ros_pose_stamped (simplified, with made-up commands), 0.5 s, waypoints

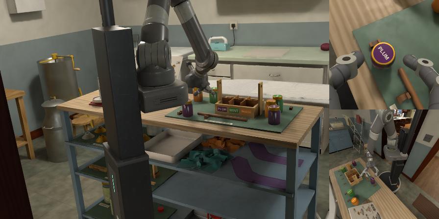R 350 311 130, -3 66 -75, 100 6 2, 62, tips 0 -44 176, 30 125 157, 0 41 178, -30 125 157. Base. Camera -437 -1302 645, 35 88 -31, 92 -40 -8
pose: {position: {x: 0.3503, y: 0.3111, z: 0.1296}, orientation: {x: -0.638, y: -0.683, z: -0.249, w: 0.254}}
gripper: {position: 0.0621}
thumb: {thumb_x: 0.0000, thumb_y: -0.0440, thumb_z: 0.1763}
index: {index_x: 0.0303, index_y: 0.1250, index_z: 0.1565}
middle: {middle_x: 0.0000, middle_y: 0.0413, middle_z: 0.1783}
ring: {ring_x: -0.0303, ring_y: 0.1248, ring_z: 0.1569}
base: {forward: 0.0000, left: 0.0000, turn_left: 0.000}

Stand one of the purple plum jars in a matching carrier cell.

pose: {position: {x: 0.3495, y: 0.3297, z: 0.0945}, orientation: {x: -0.637, y: -0.682, z: -0.252, w: 0.256}}
gripper: {position: 0.0622}
thumb: {thumb_x: 0.0000, thumb_y: -0.0442, thumb_z: 0.1763}
middle: {middle_x: 0.0000, middle_y: 0.0414, middle_z: 0.1782}
ring: {ring_x: -0.0303, ring_y: 0.1247, ring_z: 0.1570}
base: {forward: -0.0002, left: 0.0000, turn_left: 0.000}
